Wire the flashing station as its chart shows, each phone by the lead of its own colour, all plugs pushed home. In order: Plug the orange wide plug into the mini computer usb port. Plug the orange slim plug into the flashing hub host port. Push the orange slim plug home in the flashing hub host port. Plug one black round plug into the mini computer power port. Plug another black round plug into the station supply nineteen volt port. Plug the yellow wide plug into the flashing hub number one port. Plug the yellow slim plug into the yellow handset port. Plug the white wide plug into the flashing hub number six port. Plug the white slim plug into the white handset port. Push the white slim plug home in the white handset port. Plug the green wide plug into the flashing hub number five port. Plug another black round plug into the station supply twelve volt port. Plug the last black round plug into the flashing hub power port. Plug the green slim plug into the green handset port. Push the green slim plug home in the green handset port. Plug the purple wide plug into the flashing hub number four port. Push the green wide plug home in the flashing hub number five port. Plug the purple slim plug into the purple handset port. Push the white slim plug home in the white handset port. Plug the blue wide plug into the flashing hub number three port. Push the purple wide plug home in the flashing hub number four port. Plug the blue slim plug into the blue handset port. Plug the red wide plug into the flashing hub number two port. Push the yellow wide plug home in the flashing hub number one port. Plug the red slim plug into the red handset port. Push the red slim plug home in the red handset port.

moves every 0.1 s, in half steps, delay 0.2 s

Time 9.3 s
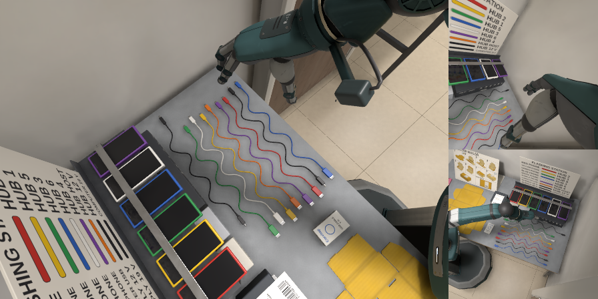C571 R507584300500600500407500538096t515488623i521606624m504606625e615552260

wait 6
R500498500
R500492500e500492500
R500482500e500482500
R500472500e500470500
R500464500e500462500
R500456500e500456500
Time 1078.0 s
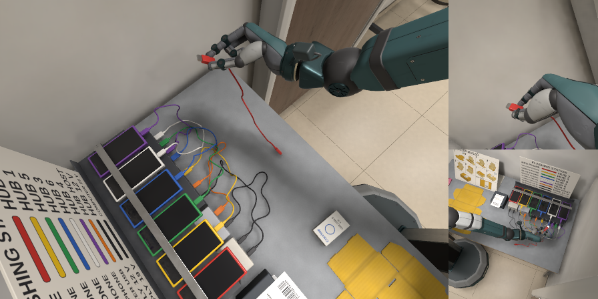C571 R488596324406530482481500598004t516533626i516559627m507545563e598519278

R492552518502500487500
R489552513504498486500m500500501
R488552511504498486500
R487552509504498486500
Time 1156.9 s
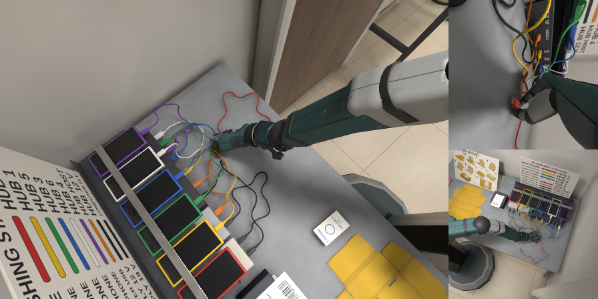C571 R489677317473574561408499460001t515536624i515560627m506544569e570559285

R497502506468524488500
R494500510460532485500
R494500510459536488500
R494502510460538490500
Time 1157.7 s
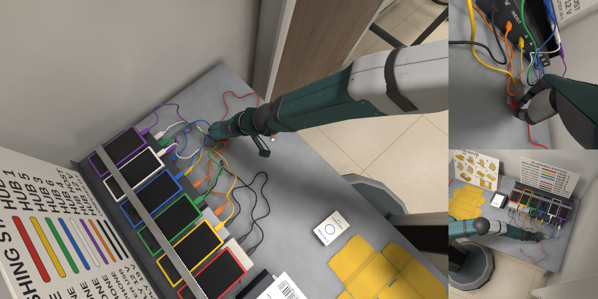C571 R487676318497594533400499493000t515536624i516556626m506544566e571558287

R493504513468544504500
R494504515468544508500
R498504513469544510500
R500502512471544514500
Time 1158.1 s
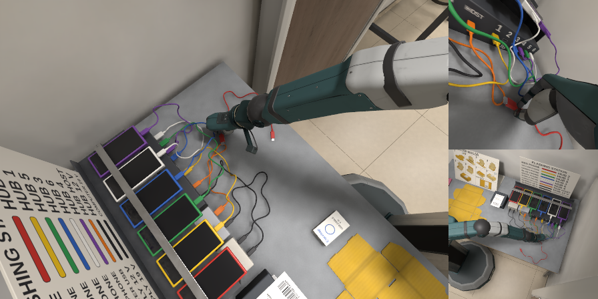C571 R486676319501600509403499524000t515538623i517553625m506544566e572561289

R500502512472544515500
R499502514471544518500
R501502515473544522500
R503504514474542523500
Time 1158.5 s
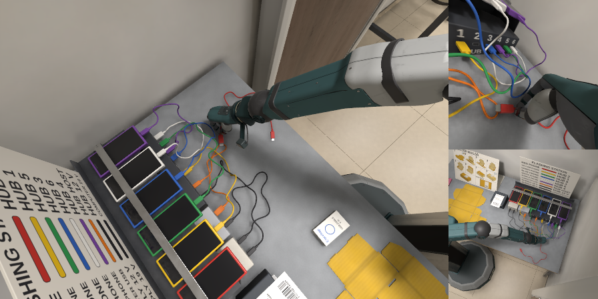C571 R485677320492599489415499553000t515539623i517550624m506544566e572562291

R502504512475540525500
R504506511475538530500
R506508511477536533500
R508510510479534537500t500503500
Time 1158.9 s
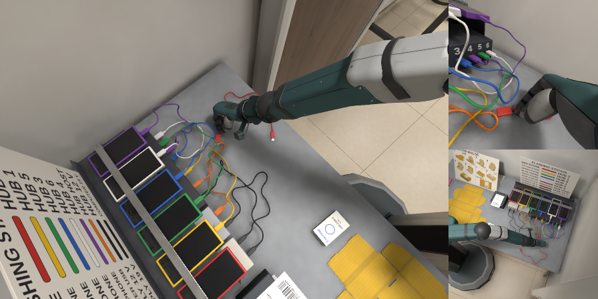C571 R485677322472593476435500576000t516539623i517551624m506544566e573562293

R506510511478532539500
R508512510479530541500
R508514510480526543500t500504499i500498499
R509516509482522546500
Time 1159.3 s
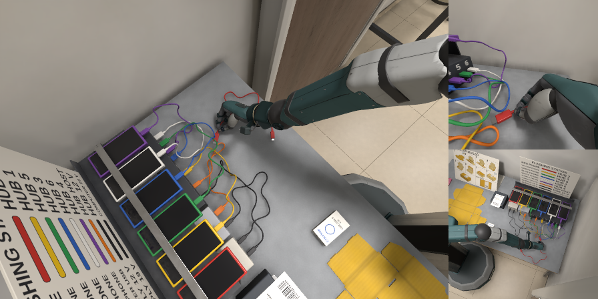C571 R485677324444578473456499590000t516539624i517551624m506544566e574565294

R509516509484518545500
R508514507490512531500
R503514505497504515500
hold
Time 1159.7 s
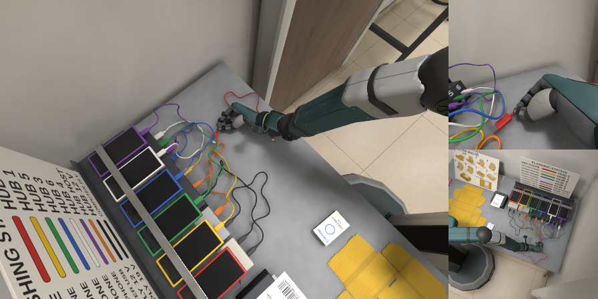C571 R486678325421556475470500595000t517539624i517551624m506544566e575575294

hold
hold
Rt498509497i501495498
Rt499515495i502489496m500501499
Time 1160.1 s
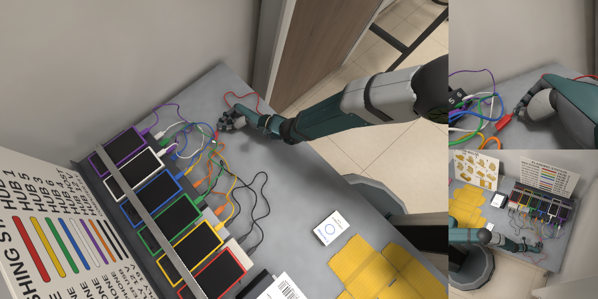C571 R486678325415546476473500596000t518539624i517550624m506544566e576578294

Rt499517494i502488495m500501498
Rt499515494i502488495
Rt499516493i502488494
Rm500500499
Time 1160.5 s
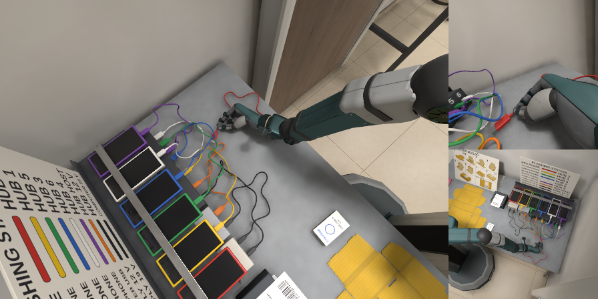C571 R486678325414546476473500596000t518540624i517549624m506545564e576578294

hold
R504504503
R506502503499500498500
R516500507499502498500t499516494
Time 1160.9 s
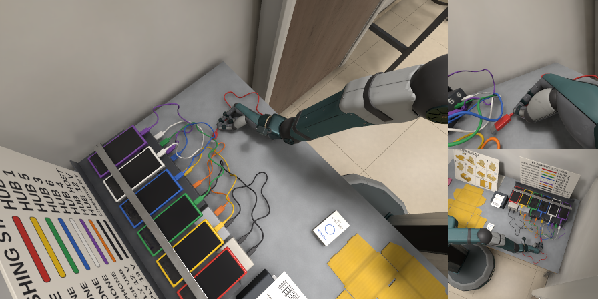C571 R486678325414546476473500596000t518539624i517549623m506545563e576578294

R525500509
R530502509502502499500
R527502508502502499500
R526502506502502499500t498502501i500502502m500499511
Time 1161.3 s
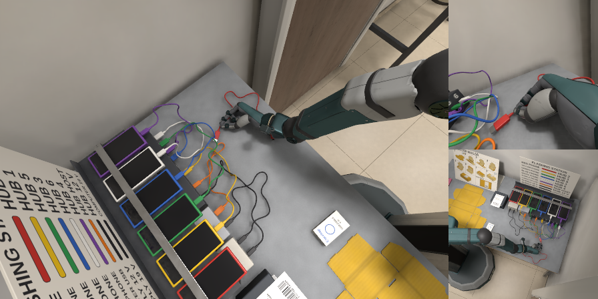C571 R489678327414546477475500597000t517540624i517549624m506545563e576577295

R530502504i500501502
R531502503499502498500t498503501i500499501
R530504502499502498500t498507500i500496499
R529504498t498507499
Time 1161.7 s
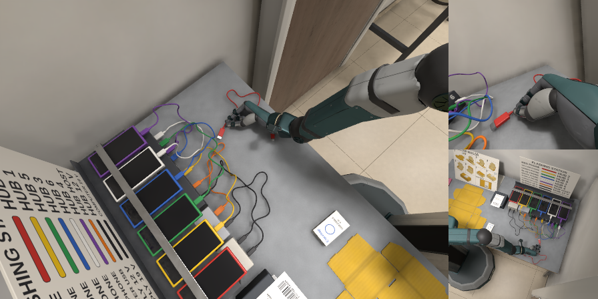C571 R494678328414546479476500597000t517539625i517552626m506543573e576575296

R521504497t498506497i500495498
Rt499514495i502486495m500500498
Rt500521492i503479491m500500497
R500500500500500500500t501522492i504477490m500500497
